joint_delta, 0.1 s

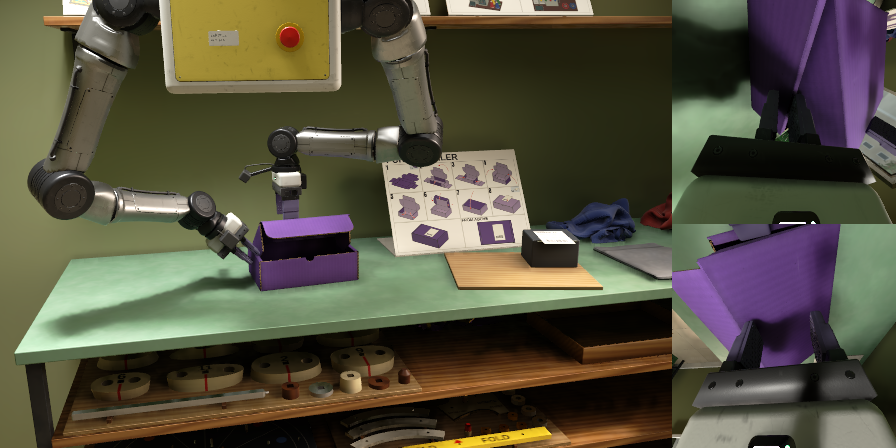R joints 37 22 -80 107 40 -92 -26, 342 -29 172, 0 0 -100, 96 27 0, 59. L joints -4 29 -45 100 51 -40 41, 297 62 78, 19 -70 -69, 18 -67 72, 16. Torso joints 561. Base. Camera -1208 -107 534, 97 -3 -25, -3 -100 -1

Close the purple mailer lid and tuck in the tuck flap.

R478518488548479488532501 L500497500492492498502498 B500500500
